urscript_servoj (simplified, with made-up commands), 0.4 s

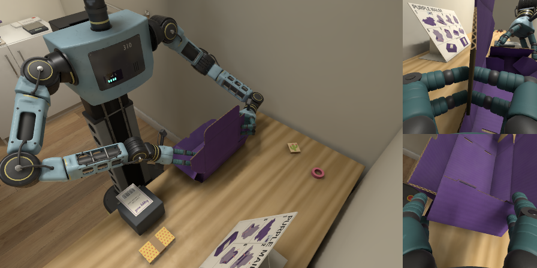R joints 48 46 -86 118 59 -35 45, 368 21 98, 15 71 -69, 87 24 42, 112, tips 19 -66 131, 19 66 132, -19 66 131, -19 -72 129. L joints 6 42 -12 66 138 -80 -20, 463 266 128, 31 -95 -3, -95 -31 -1, 0, tips 19 7 107, 19 -6 107, -19 -7 108, -19 5 107. Torso joints 767. Base. Camera 864 -390 865, -49 52 -70, 73 68 0
right: servoj([0.8451, 0.8051, -1.4979, 2.0508, 1.0211, -0.6043, 0.7935])
right: rq_move(0)
right: set_thumb([0.019, -0.066, 0.131])
right: set_index([0.019, 0.066, 0.132])
right: set_middle([-0.019, 0.066, 0.131])
right: set_ring([-0.019, -0.072, 0.129])
left: servoj([0.1091, 0.7395, -0.2127, 1.1518, 2.4021, -1.3972, -0.3530])
left: rq_move(255)
left: set_thumb([0.019, 0.007, 0.107])
left: set_index([0.019, -0.006, 0.107])
left: set_middle([-0.019, -0.007, 0.108])
left: set_ring([-0.019, 0.005, 0.107])
set_torso([0.767])
set_base([0.000, 0.000, 0.0000])

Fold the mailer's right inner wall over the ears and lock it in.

right: servoj([0.8495, 0.8883, -1.4969, 2.1112, 1.0606, -0.5926, 0.7585])
right: set_thumb([0.019, -0.067, 0.131])
right: set_ring([-0.019, -0.066, 0.131])
left: servoj([0.1530, 0.7243, -0.2356, 1.1000, 2.4075, -1.4178, -0.2915])
left: set_thumb([0.019, 0.000, 0.101])
left: set_index([0.019, 0.004, 0.101])
left: set_middle([-0.019, 0.005, 0.098])
left: set_ring([-0.019, -0.008, 0.091])
set_base([0.000, 0.000, 0.0001])
